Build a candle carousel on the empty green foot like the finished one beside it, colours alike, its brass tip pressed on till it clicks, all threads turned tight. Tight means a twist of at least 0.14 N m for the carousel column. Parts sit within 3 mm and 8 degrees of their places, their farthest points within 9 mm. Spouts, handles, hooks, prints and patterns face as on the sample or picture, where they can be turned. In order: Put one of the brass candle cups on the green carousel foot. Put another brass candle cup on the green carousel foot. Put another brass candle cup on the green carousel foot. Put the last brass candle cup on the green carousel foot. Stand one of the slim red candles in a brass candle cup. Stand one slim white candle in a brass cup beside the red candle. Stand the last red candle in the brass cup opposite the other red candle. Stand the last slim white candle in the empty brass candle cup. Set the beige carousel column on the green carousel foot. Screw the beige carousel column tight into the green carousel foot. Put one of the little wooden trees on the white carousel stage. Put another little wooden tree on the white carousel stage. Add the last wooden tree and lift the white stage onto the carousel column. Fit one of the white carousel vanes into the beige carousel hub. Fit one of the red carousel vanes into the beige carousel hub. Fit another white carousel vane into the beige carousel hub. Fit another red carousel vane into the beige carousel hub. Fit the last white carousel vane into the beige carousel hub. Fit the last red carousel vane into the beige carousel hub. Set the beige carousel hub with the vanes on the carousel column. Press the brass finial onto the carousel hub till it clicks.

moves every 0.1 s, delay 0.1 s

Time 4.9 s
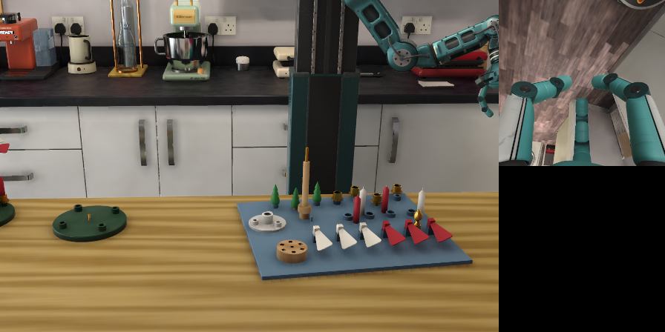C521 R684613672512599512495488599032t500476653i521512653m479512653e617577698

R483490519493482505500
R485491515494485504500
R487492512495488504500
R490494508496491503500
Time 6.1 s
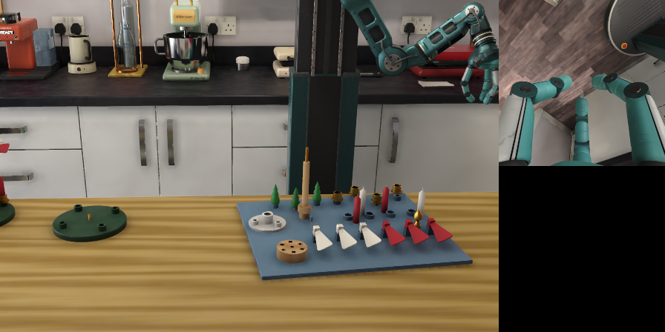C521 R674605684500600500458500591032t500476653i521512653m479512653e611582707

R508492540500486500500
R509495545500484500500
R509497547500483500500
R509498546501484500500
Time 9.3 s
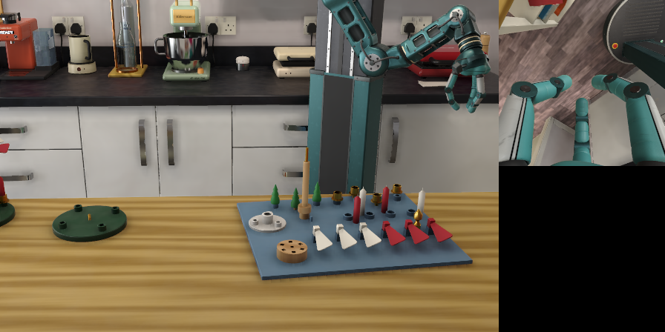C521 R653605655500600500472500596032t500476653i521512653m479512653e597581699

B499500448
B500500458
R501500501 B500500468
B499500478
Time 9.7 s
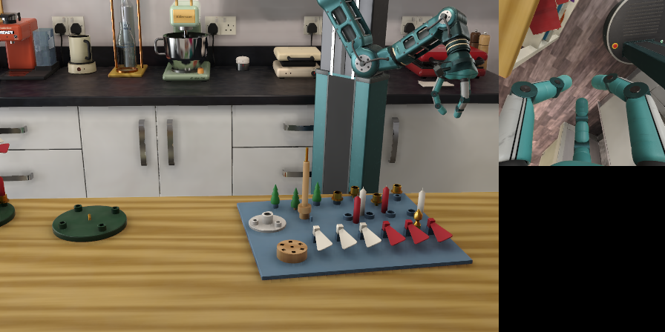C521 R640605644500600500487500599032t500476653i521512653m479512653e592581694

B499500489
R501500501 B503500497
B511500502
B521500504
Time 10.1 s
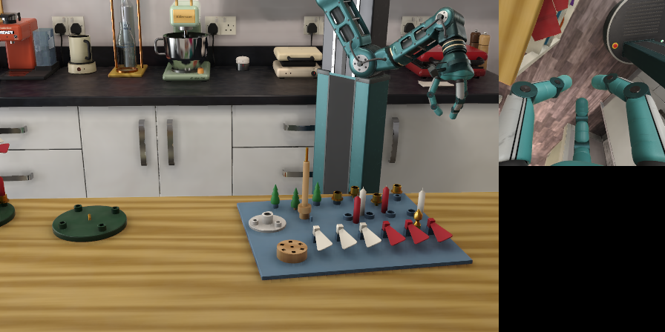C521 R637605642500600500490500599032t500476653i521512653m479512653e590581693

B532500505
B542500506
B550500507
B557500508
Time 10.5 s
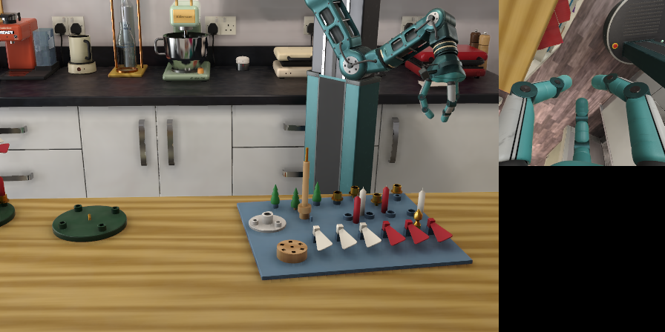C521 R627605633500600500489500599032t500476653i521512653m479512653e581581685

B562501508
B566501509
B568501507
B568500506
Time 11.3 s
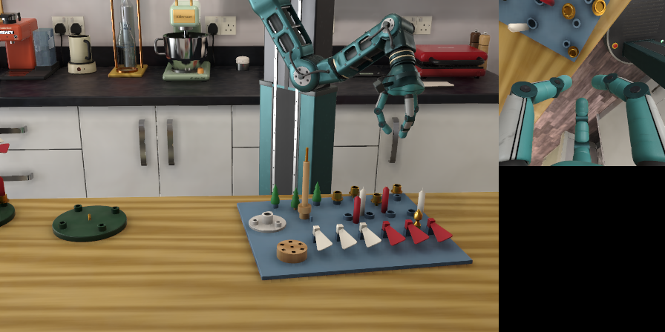C521 R591605598500600500484500599032t500476653i521512653m479512653e543581649

B544500504
B535500504
B525500504
B514500502
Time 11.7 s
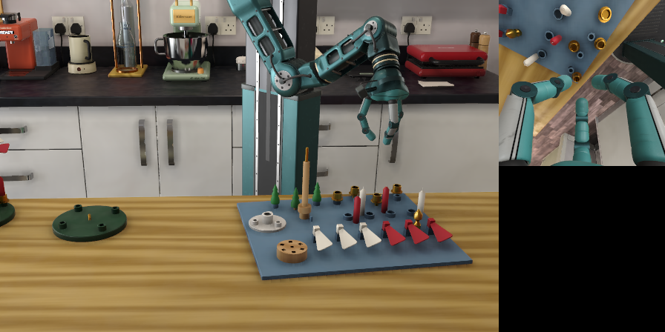C521 R579605586500600500482500598032t500476653i521512653m479512653e530581635

hold
hold
hold
hold
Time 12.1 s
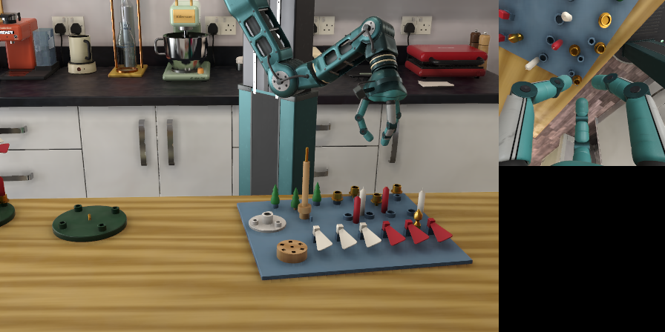C521 R579605585500600500482500598032t500476653i521512653m479512653e527581633

hold
hold
R500503500e500503500
R501509501e500509500
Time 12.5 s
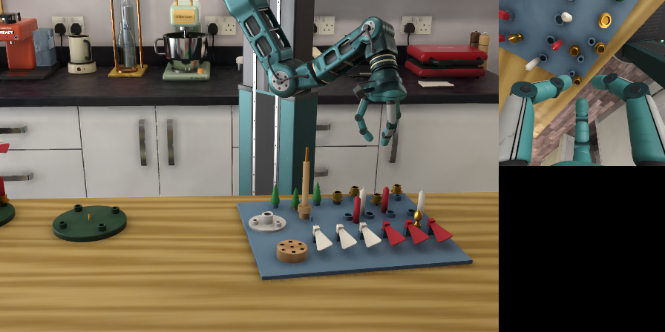C521 R579605585500600500482500598032t500476653i521512653m479512653e527581633

R501512501e500512500
R500509500e500509500
hold
hold
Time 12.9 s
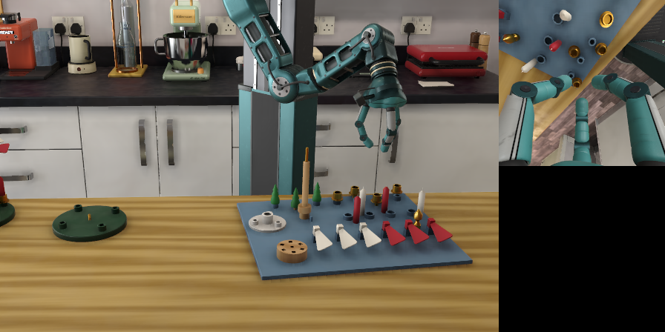C521 R579609585500600500482500598032t500476653i521512653m479512653e527585633

hold
hold
R504495503500497500500
R509491505500494500500
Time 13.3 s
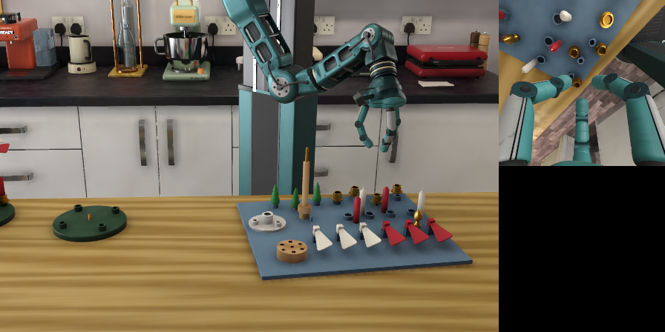C521 R579609585500600500482500598032t500476653i521512653m479512653e527585633

R518492510500491500500
R525495514500489500500
R527499515500488500500
R524502513500489500500
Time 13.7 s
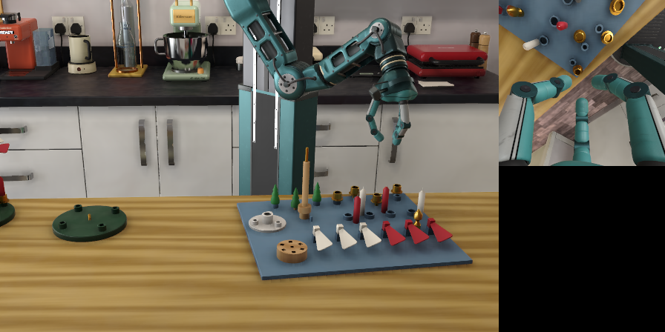C521 R587606590500600500468500595032t500476653i521512653m479512653e531583634

R517504509500492500500
R509505505500495500500
R503504502
hold
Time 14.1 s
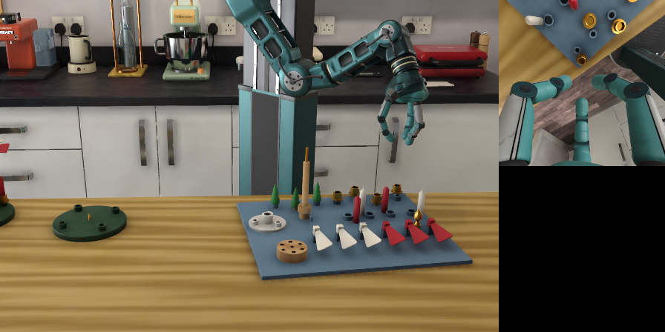C521 R594608593499600500458500591032t500476653i521512653m479512653e534581635

hold
hold
R500506500500498500500
R500513500500495500500
R499523500500492500500
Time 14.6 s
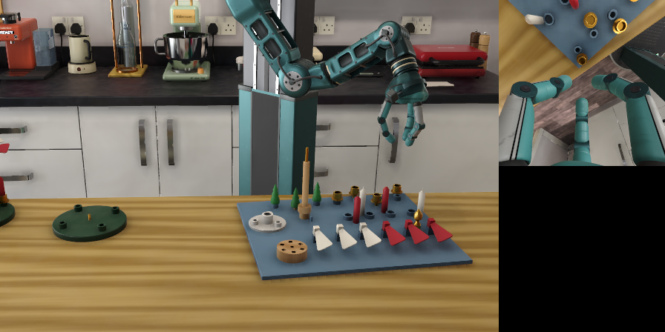C521 R594609593500600500457500590032t500476653i521512653m479512653e534582635

R500530500500489499500
R500536500500488499500
R500536500500488500500
R499532500500489500500
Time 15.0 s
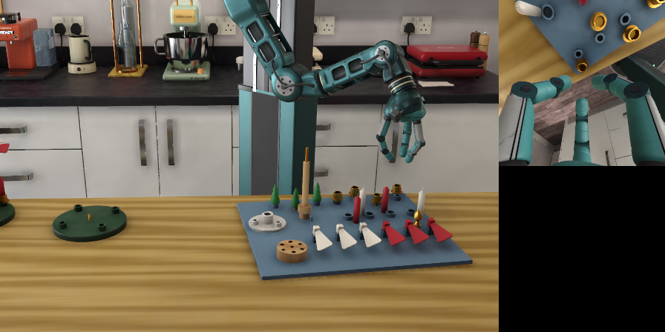C521 R594621593500600500444500583032t500476653i521512653m479512653e529585637

R499526500500491499500
R499519500500494499500
R500511500500496499500
R500505500
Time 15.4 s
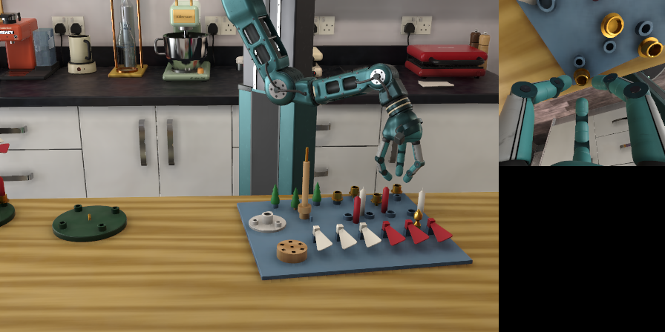C521 R594633593500600500433500575032t500476653i521512653m479512653e525587637

hold
hold
R500500500
R500501500
R500506500
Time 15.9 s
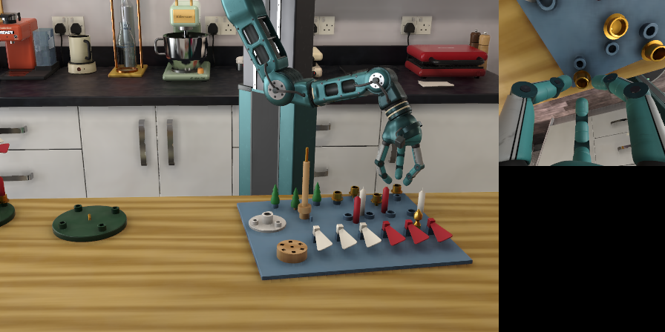C521 R594634593501600500432500573032t500476653i521512653m479512653e524588638

R500511500
R500512500
R500511499
hold
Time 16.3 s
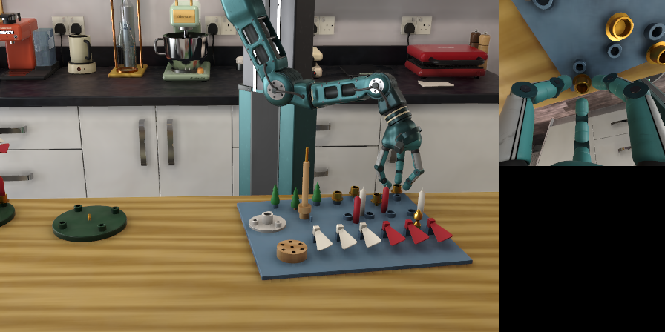C521 R594638593501600500432500573032t500476653i521512653m479512653e524588638

R500502500
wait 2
Rt500503500i497498500m503498500
R500501500t500505500i495497500m505497500
Rt500505500
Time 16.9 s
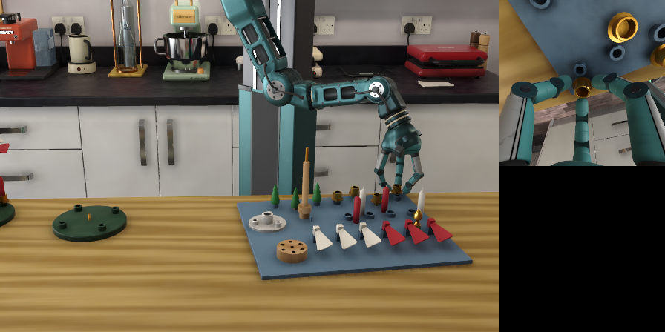C521 R594640593501600500432500573032t500476653i521512653m479512653e524588638

Rt500505500i495497500m505497500
Rt500503499i496498498m504498498
Rt500506497i492495496m508495496
Rt500507497i491495495m509495495
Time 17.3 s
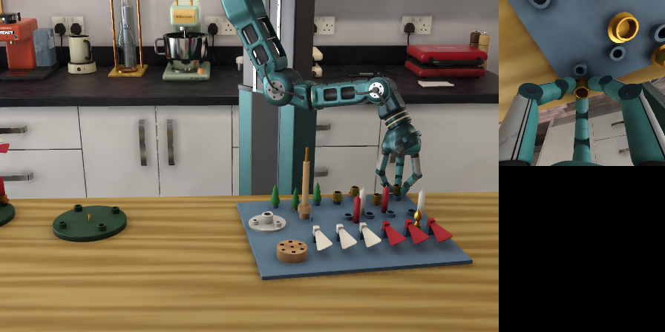C521 R594640593501600500432500573019t500482653i515509653m485509653e524588638

R499498500
R497491500500501501500t500505498i493496497m507496497
R492485500500504501500
R478481499500508500500
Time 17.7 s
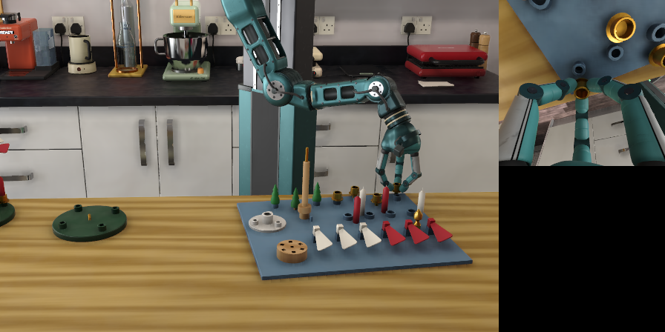C521 R593639593500600500433500574016t500483652i514508652m486508652e524588638

R462482497500511500500
R451484496500514500500
R446487495500515500500
R445490494500516500500
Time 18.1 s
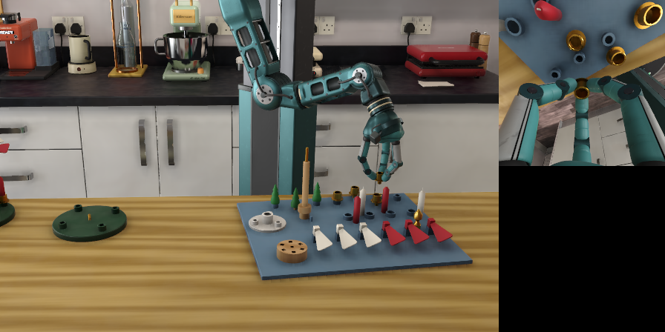C521 R579631592501600500445501583016t500483652i514508652m486508652e515592641

R445493493500516501500
R444494492500516501500
R444495491500516501500
R444495490500516501500
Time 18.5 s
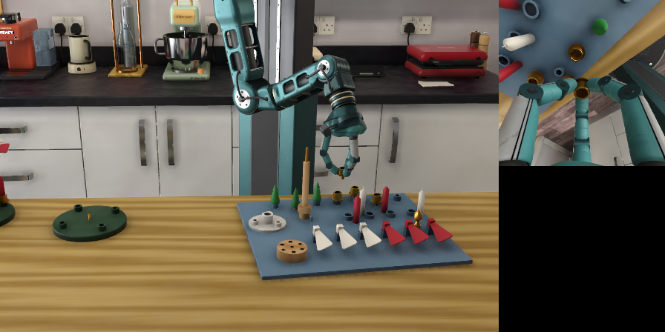C521 R555627589501600499466501594016t500483652i514508652m486508652e502596645

R444496489500516501500
R445497489500516501500
R445497489500516501500
R445497488500516501500
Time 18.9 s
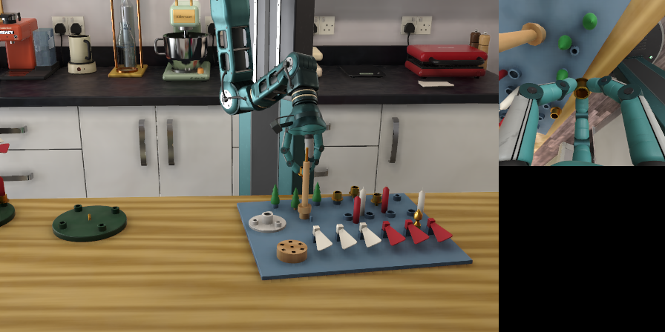C521 R531626585501600499489501599016t500483652i514508652m486508652e494598650

R445498487500516501500
R446498487500516501500
R445498487500517501500
R445499486499517501500
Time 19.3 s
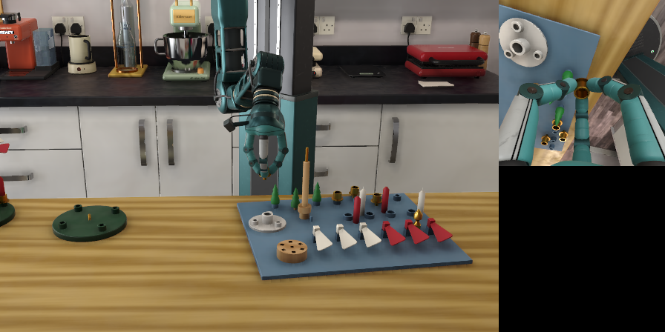C521 R508624580501600500514500599016t500483652i514508652m486508652e490598652

R445499485499516501500
R446499484500516501500
R446499484500517501500
R446500483500517501500
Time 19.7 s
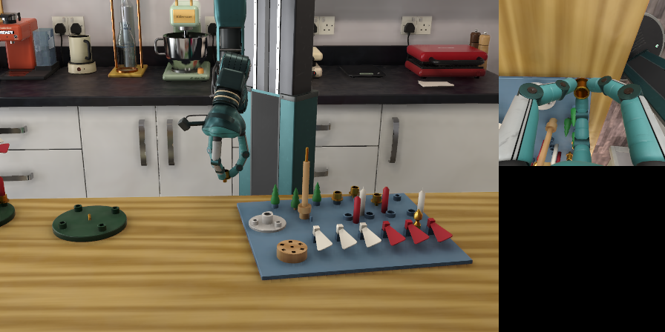C521 R484624574500600499537500593016t500483652i514508652m486508652e488598649

R445500483500517501500
R446500483500517500500
R446501483499517500500
R446501482500517501500
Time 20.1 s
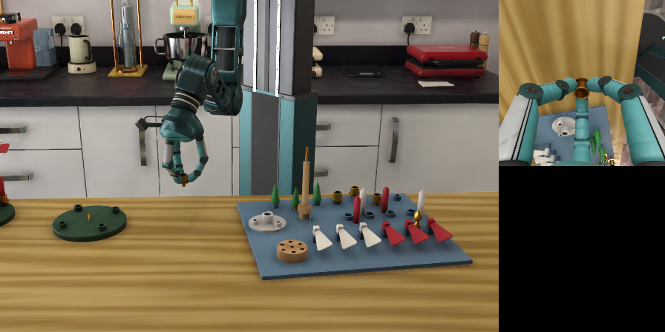C521 R460624567501600500560500580016t500483652i514508652m486508652e484596639

R446501482500517501500
R447502481500517501500
R447502481500517501500
R447503481500517501500
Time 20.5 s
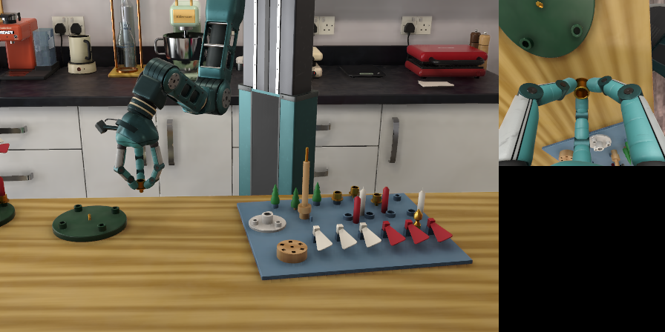C521 R437625560501600500578499562016t500483652i514508652m486508652e475592627

R448503480499517501500
R450504480499517501500
R452505481500516501500
R459507483500513501500
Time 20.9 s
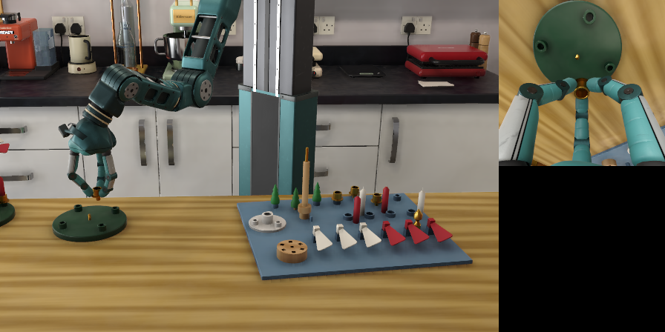C521 R415627552501600500591499541016t500483652i514508652m486508652e463583615

R468507486499511501500
R479508490499508501500
R488507494500505501500
R496504497
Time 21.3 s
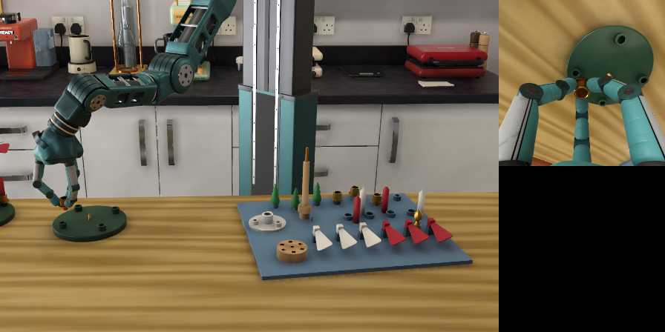C521 R400630547500600500597500524016t500483652i514508652m486508652e454572606

hold
hold
hold
hold
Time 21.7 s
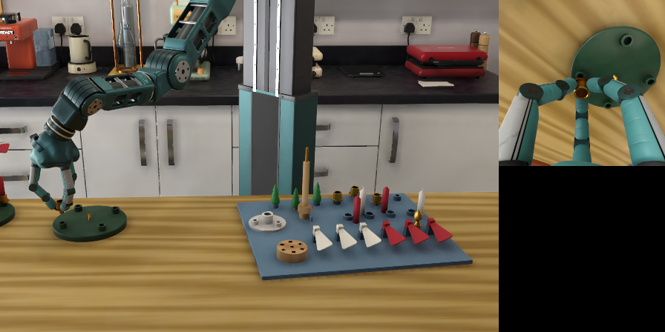C521 R399631546500600500597500523016t500483652i514508652m486508652e453570605

hold
hold
R501500500
R501500500500501500500
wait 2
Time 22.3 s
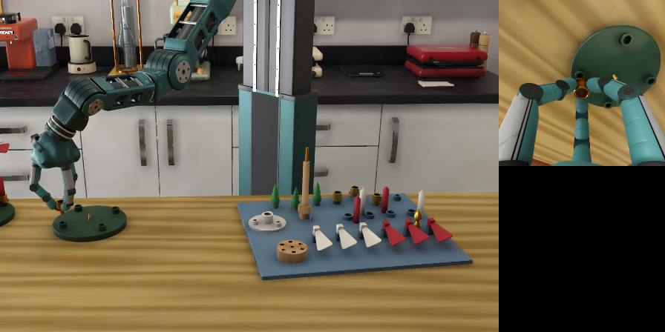C521 R399631546500600500598500522016t500483652i514508652m486508652e453570605

R499506499
R499512498501500500500
R499512499
R500509499
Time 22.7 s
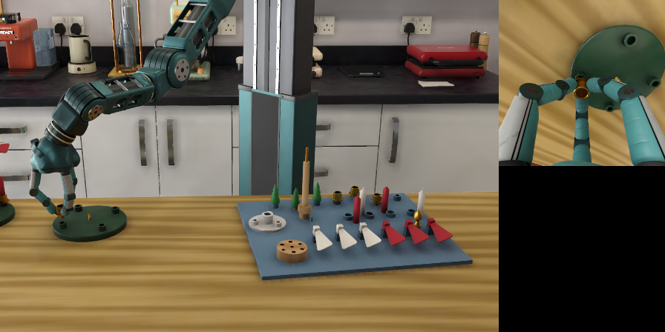C521 R399634545500600501598500522016t500483652i514508652m486508652e452569604

R500508500
R500507500
R500507500
R500507500
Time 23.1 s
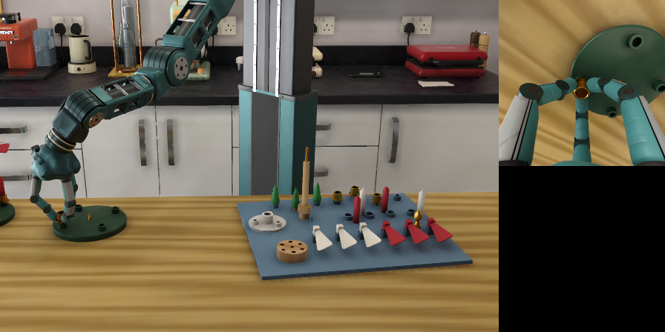C521 R399638545500600501598500522016t500483652i514508652m486508652e452568603

hold
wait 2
Rt500504498i494497497m506497497
R500499500t500501499i498499499m502499499
Rt500499500i501500500m499500500
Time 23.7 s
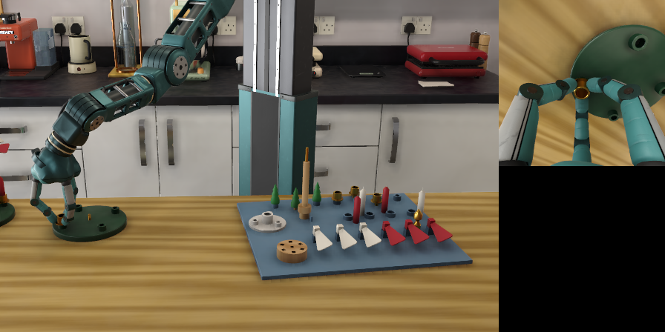C521 R399639545500600501598500522016t500483652i514508652m486508652e452567602

Rt500499500i501501500m499501500
Rt500498500i502501500m498501500
R500499500t500497500i502501500m498501500
R500498500t500495500i505503500m495503500
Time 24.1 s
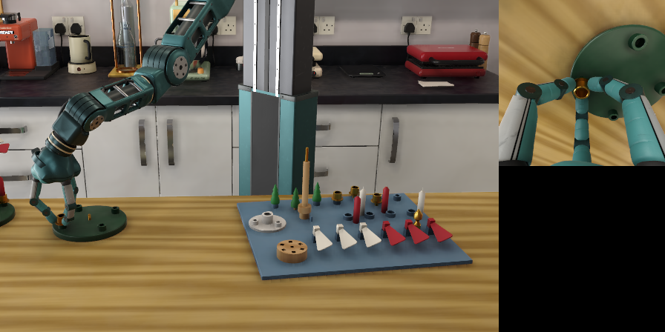C521 R399639545500600501598500522020t500481652i516509652m484509652e452567602

R500496501
R501490501500499499500
R504484502500498500500
R516482507500496500500
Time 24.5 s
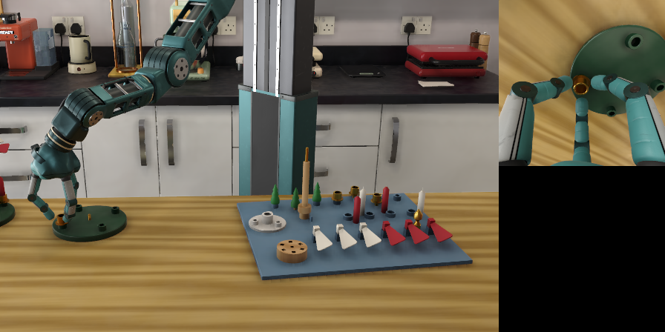C521 R399636545500600501597500523030t500477652i520512652m480512652e452568603

R530484513500493500500t500499500
R542487518500492500500
R549489520500491500500
R552492520500490500500
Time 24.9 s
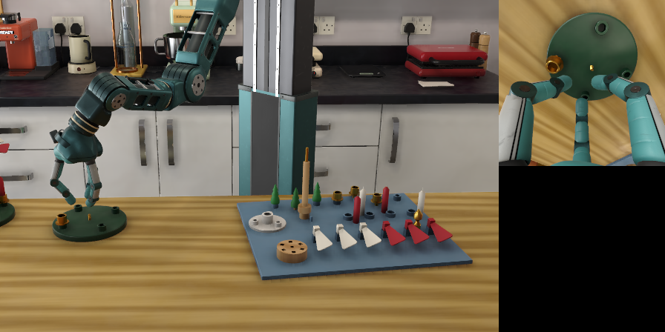C521 R410630550499600500595500531031t500476652i521512652m479512652e461580612

R552494520500490500500
R552495519500490499500
R553495518500490499500
R554496518500491499500
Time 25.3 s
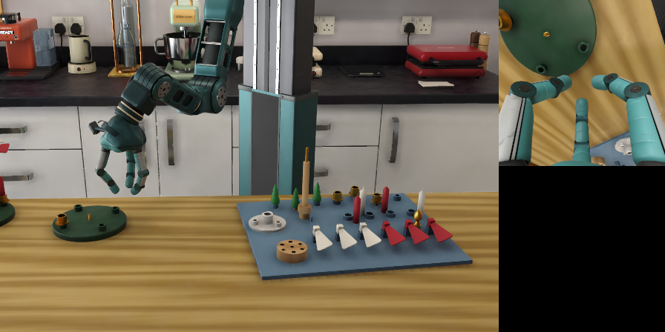C521 R435626559499600499589501546031t500476652i521512652m479512652e474590624

R554497517500491499500
R554498516500491499500
R553498515500492500500
R554499515501492500500
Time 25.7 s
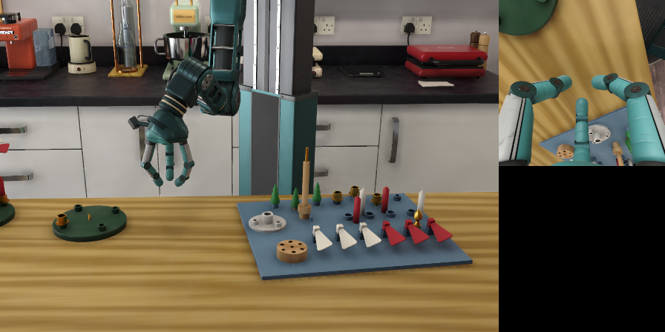C521 R458625567499600498582502557031t500476652i521512652m479512652e483595635

R554499514501492499500
R554499513500492499500
R554499513500492499500
R555500512500492499500
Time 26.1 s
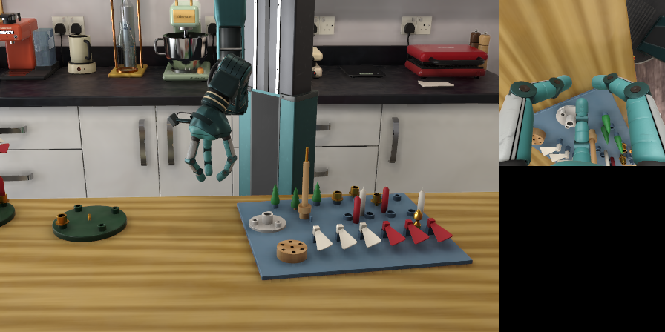C521 R481624572499600498574502567031t500476652i521512652m479512652e489597643

R555501511501493499500
R555501510501493499500
R555500509500493499500
R555501508500493499500
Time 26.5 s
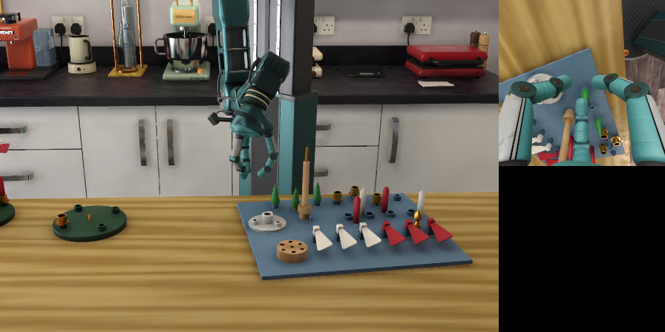C521 R505624577499600499567502575031t500476652i521512652m479512652e493597645

R555502507501493499500
R556502506501493499500
R556502506500494499500
R555503505500494499500
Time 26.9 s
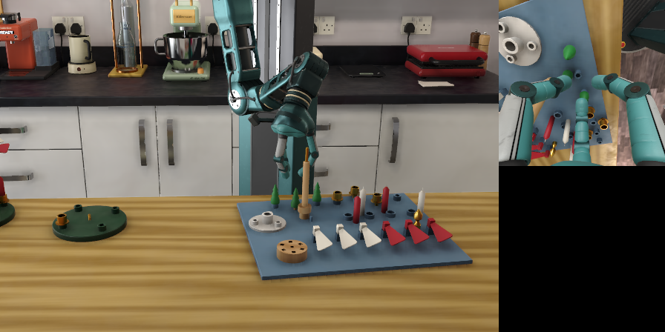C521 R529625580499600499559501581031t500476652i521512652m479512652e500596642

R555504503501494499500
R555505501501494499500
R555506500500495499500
R554508498500495499500
